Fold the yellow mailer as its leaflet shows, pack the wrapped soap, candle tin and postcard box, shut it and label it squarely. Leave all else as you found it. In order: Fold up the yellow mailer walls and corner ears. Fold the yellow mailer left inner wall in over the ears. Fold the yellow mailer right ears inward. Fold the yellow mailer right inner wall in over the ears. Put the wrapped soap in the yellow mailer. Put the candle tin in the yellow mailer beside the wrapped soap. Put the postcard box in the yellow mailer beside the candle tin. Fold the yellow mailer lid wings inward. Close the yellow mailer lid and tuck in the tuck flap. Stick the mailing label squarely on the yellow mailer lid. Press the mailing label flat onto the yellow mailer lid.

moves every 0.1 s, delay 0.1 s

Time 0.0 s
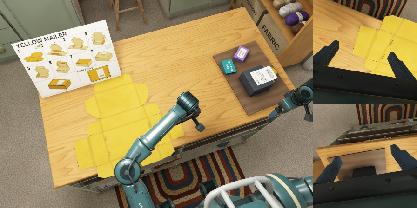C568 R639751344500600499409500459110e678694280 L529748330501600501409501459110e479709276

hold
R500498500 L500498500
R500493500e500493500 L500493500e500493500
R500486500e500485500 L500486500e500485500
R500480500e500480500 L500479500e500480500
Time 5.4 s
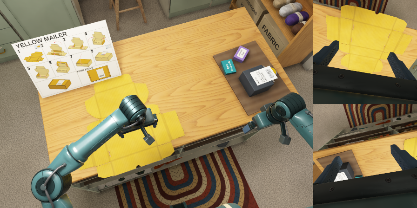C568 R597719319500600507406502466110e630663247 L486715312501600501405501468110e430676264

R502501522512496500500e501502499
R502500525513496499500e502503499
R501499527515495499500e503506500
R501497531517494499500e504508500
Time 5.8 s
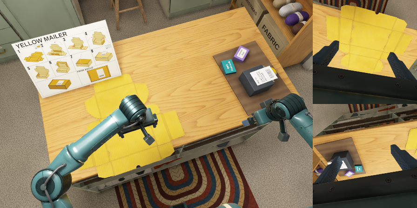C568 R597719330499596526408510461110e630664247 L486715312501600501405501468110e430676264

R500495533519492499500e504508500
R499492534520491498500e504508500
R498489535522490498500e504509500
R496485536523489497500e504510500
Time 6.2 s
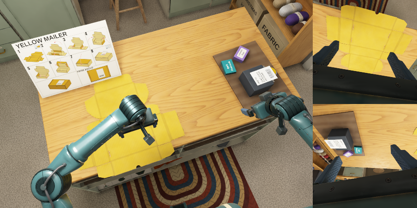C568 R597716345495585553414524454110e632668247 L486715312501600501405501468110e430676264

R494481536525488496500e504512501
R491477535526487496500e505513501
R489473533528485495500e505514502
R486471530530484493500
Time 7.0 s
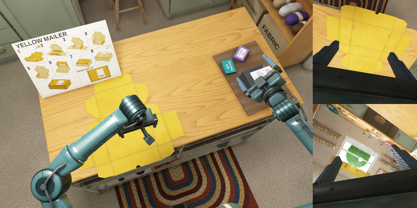C568 R586695369472526592443573462110e636683251 L486715312501600501405501468110e430676264

R477484507526485488500
R475490505524486487500
R472496503522486487500
R467502500521485486500
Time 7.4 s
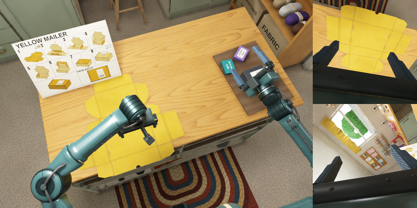C568 R575689372453498588465592483110e635694257 L486715312501600501405501468110e430676264

R464508497520484485500
R459513495519484483500
R455518492518483482500e488526521
R452524489517482481500
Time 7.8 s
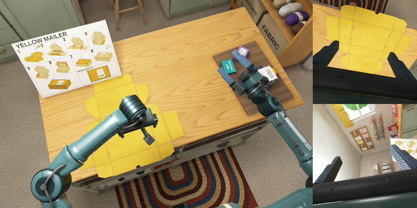C568 R558693370431487571489599507110e631705265 L486715312501600501405501468110e430676264

R451530487516482479500
R450533486516482478500
R451538484515481478500e480518523
R453543483514481476500e479518522
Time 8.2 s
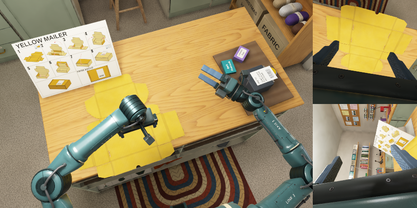C568 R536706364412497547514593533110e624713275 L486715312501600501405501468110e430676264

R457546483513481475500e478513522
R461546484513481474500e477509522
R465547486513482474500e476506522
R471548488513483473500e475506521
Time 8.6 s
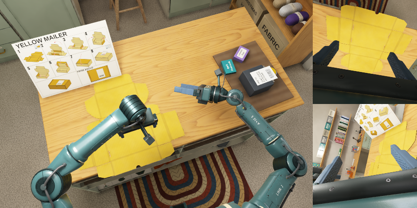C568 R516728355406529520534572561110e614718284 L486715312501600501405501468110e430676264

R477546491512484472500e475504519
R483543494512486472500e475501519
R488538498512487473500e475498518
R493535501512488473500e475499516
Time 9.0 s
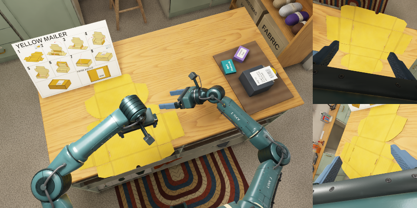C568 R508745352419558509542546579110e602719293 L486715312501600501405501468110e430676264

R497530505512490473500e475497515
R500524508511491474500e475496514
R503518511511493475500e476494513
R505514513512494476500e477493512
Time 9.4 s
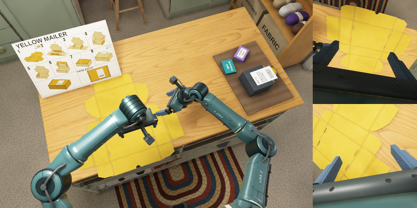C568 R507758356450586513540510591110e592717299 L486715312501600501405501468110e430676264

R506508514512495477500e479493510
R506503515511496478500e479492509
R506498515511498480500e480493508
R506495514510498482500e482494506
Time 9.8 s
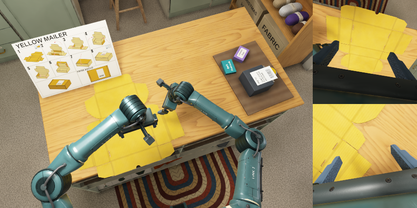C568 R509760362478594527533481593110e583714303 L486715312501600501405501468110e430676264

R506493513510499483500e484494505
R506491513509500485500e484494505
R505491511508500487500e488495503
R504490510507500489500e489494503
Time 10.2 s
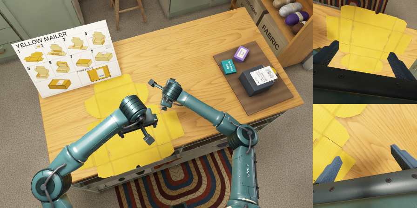C568 R512756367499592540525462589110e576712304 L486715312501600501405501468110e430676264

R503490508507500491500e492496502
R502492506506500493500e493497502
R501493505504500494500e494497501
R501495504503500496500e495498501
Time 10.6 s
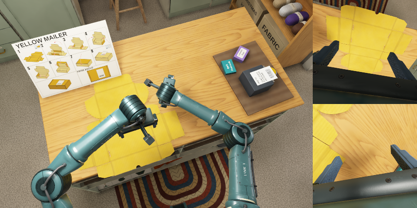C568 R513753371510587548520452585110e573710305 L486715312501600501405501468110e430676264

R501498502
R500500500
R500500500
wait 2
R500497500500500499460 L480506506504488501460
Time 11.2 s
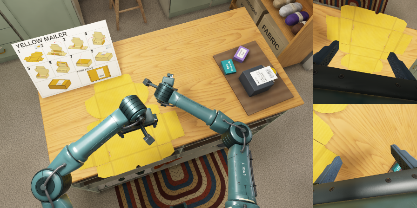C568 R513752371511587549519450584110e572710305 L486715312501600501405501468110e430676264

R500495500 L459513511508476501500
R499501500 L449517513509472501500
R499510500 L451519513509472500500
R501514500 L452522513509472500500
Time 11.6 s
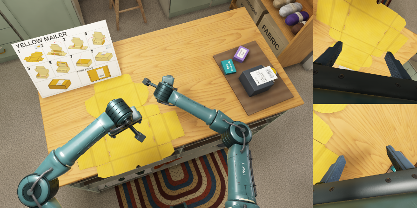C568 R513752371511587549519450584084e572710305 L469721317497599511421505439087e416679258

R500514500 L452524513510472499500
R500513500 L452528513511473498500
R500513500 L454531513511474497500
R501511500500501500500 L455534512511474496500
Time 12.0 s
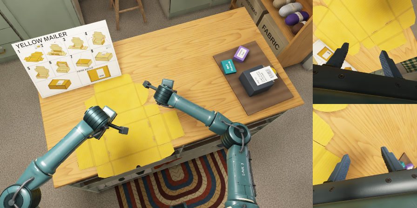C568 R513758371511587549519450585070e572713305 L448732323493597524452518414070e403686250

R500508500 L455535512511475496500
R499509500 L456536512510476495500
R500512500 L458538511510477494500
R501514500 L459540511511478494500
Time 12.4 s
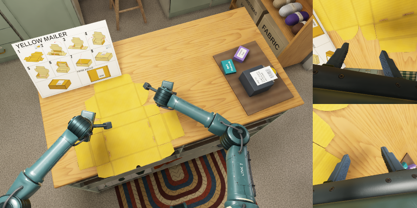C568 R513762371512587549520450584070e571715305 L429748328489593535489534407070e395695243

R500513500 L461540510511479494500
R500512500 L462541510510480494500
R500512500 L465539509509482494500
R500508500 L478524506506489496500
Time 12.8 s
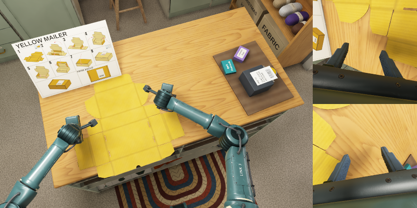C568 R513768371512587549520450584070e571717304 L411766333484588545522547415070e392706239

L493507502
hold
hold
R501513498 L501513500
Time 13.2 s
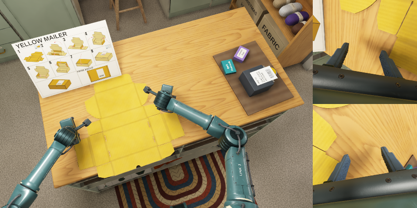C568 R513769371512587549520450584070e571717304 L408769333484587547528550418070e392707238

R502525497 L503526500
R502526497 L503526500
R500517498 L502516501
R500511499 L501511500
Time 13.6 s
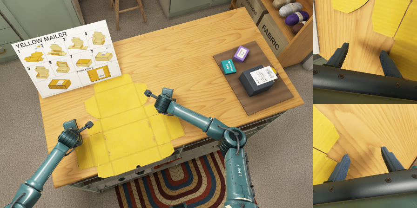C568 R513779370512587549520450584070e571721303 L409779334484587547528550418070e393711239

R500509500 L500509500
R500506500 L500506500
hold
hold
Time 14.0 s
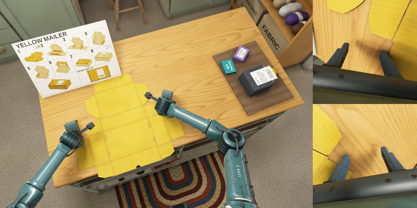C568 R514781369512587549520450584070e571722302 L409780334484587547528550418069e394712239

hold
hold
hold
R499500501
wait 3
R500502501
R500503501
R500503501
hold
hold
R496503493 L502504494
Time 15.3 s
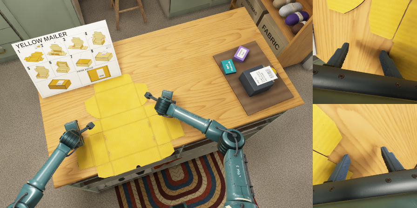C568 R513781370511587549520450584070e570722302 L409780334484587547528550418069e394712240

R494503485 L504502488e493495492
R498503475 L507502478
R505503469 L510502471
R510503468 L510503469
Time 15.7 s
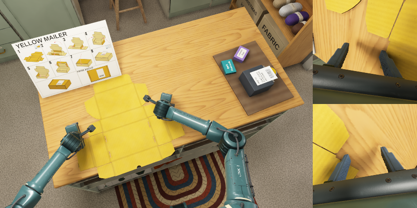C568 R512781363511586549520450584069e575724302 L411780328484586548528550418069e390711235

R511503469 L510503469
R512504469 L510503469
R511504470 L510502470
R508504480 L507502480
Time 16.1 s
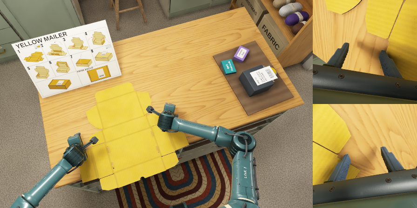C568 R517781350510586550520449584069e584725299 L415780315484586548528551418069e385710227

hold
R502504498
hold
R502501499499501499500 L500501500500501500529
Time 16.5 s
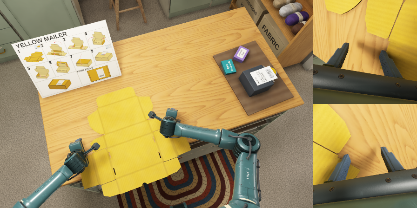C568 R518781347511586549520450584069e585725299 L416780312484587547528550418069e385710226

R501488502498502502500 L501493501500501499500
R500476505498504507500 L505485501499500498500
R497478505496508515500 L514484500498501495500
R495489503494511522500 L524489498498502492500
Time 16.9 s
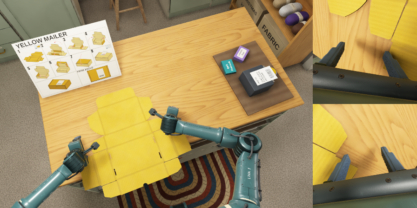C568 R517774348504589545532456584070e587722299 L419775312488588546529548417098e385709226

R495497502492512525500 L527492498498502492500
R494498502491512525500 L527493498497501492500
R494497501489512524500 L530495497497502491500
R493497500487511524500 L533498495497502489500e504500507
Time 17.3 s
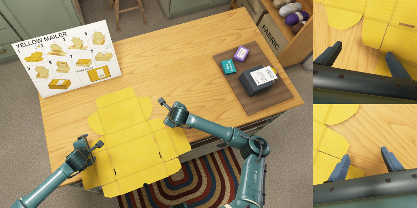C568 R515772349477592533558485580070e594725295 L432772311501590543533540415098e386709228

R493498500485510524500 L536501494496502488500e504501507
R494498501484509523500 L536501495496502488500
R495498501483509522500 L536502495495502488500
R494498500483508522500 L535502495495503489500
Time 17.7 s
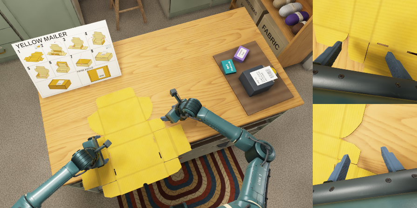C568 R512771349450585516568526569070e598728292 L447773308518591537536529411098e388710232

R494498500481508521500 L535503495496503489500
R495498500479508519500 L535503495496502489500
R495498500478507518500 L535503494495502489500
R495498500478506518500 L535504494495502488500
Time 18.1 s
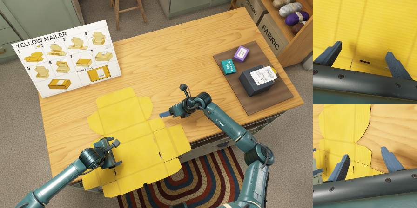C568 R510770349428569499561564546070e596732290 L463774306534589530537516408098e392714236

R495500500477506516500 L534505495496502489500
R496500501475506514500 L534506494496502490500
R497501501474505512500 L534506494495502490500e511510510
R497501501476504511500 L532506495496502490500
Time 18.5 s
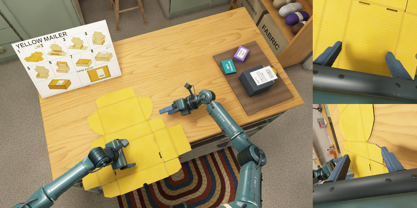C568 R509771349415551485549586517070e589737291 L476776304547585523536506407098e397719240

R498500501485502507500 L519504497498502494500
L506501499499501498500
hold
hold
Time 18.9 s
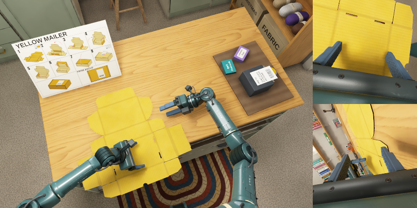C568 R508771349411540479541591499070e585737292 L483777303554582519534500406098e398721242

hold
R500501500
R500501499
R501501499
hold
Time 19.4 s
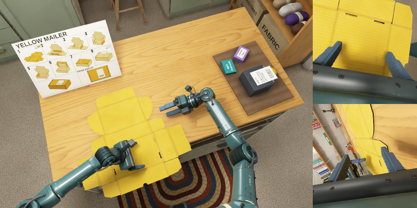C568 R508771349411541479542591499070e586738292 L483777303554582519534500406098e398721242

R500500500
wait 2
L500507499506500502500
L501514498512499505500
L501517497514499505500
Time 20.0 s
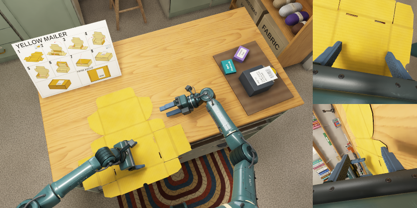C568 R508771349411541479542591499070e586738292 L483779302552582524534506406098e398722240

L501515497513500504500
L501509498508500503500
R499502500
R492509496
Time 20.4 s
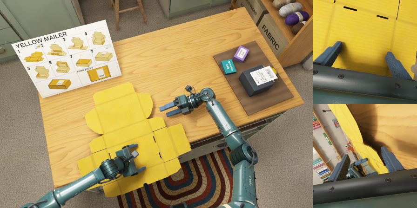C568 R508771349411541479542591499070e586738292 L483783302547579538534523409098e397725238

R484515492
R476512490
R472505490
R472501490
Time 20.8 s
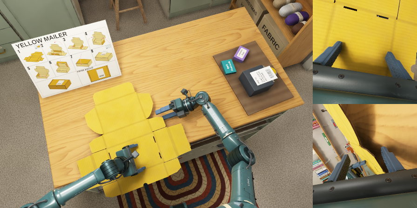C568 R499775345411541479542591499070e583741291 L483783302548580538534523409098e397725238

R472501490
R471501490
R473501490499499500500
R482501494
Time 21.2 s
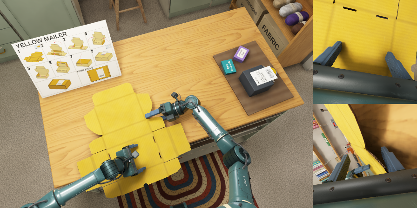C568 R488775341411541478542591500070e578743291 L483783301547580537534523409098e397725238

L500506500
hold
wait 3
R501499502
hold
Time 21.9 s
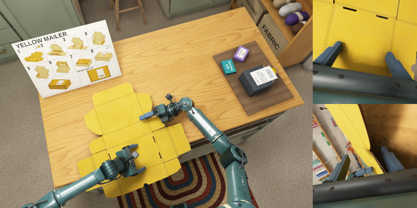C568 R485775340411540478542591499070e577743291 L483783301548579538534523409098e397725238

hold
hold
L500508500493500498500
L500511501487500496500
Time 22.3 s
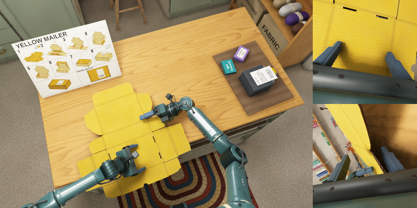C568 R485775340411540478542591499070e577743291 L483783301549580535534520408098e397725238

L500513500485500496500
R500501500501500500500 L500514500486500496500
R500499497507497502500 L500513500490500498500
R501496494512493503500 L500513499
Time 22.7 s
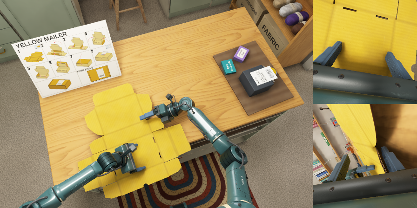C568 R486776340411541479542591502072e578743290 L483783302554581522535503406098e399724241

R501495493514492504500
R502496492515491504500
R502497491515491504500
R502498491515491503500
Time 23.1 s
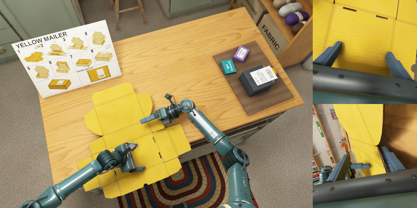C568 R486774337411541478533589531072e581744289 L483783302554581522535503406098e399724241

R502498491515492503500
R502498490516492502500
R502499489516493502500
R502499489515493502500
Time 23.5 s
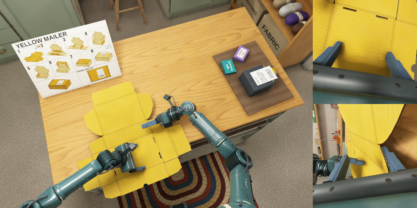C568 R487774334412543479527581553072e584745287 L483783302554581522534503406098e399724241

R502500489516493501500
R502500489516493501500
R502501489516493501500
R501502489516493500500
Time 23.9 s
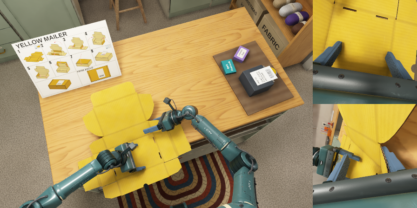C568 R489773331412545483520565573072e589746284 L483783302554581522534502406098e399724241

R501503489517494499500
R500504489517493498500e508503493
R500505489516493497500
R500505489516493497500
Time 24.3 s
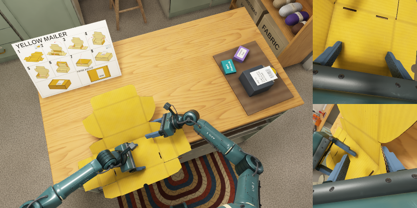C568 R491774327415552491514539591072e594746282 L483784302554581521534502406098e399724241

R499505489516493497500
R499506489516493497500
R499507489515493495500
R499508489515493492500
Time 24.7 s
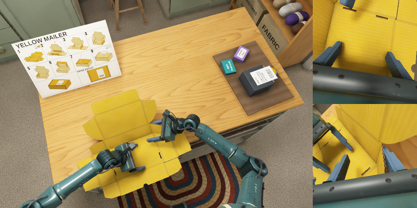C568 R492775325418558499509515599072e598745280 L483784302554581521534501406098e399724241

R499509489515494491500
R499509489514494491500
R499510489513493490500
R499511490513493490500
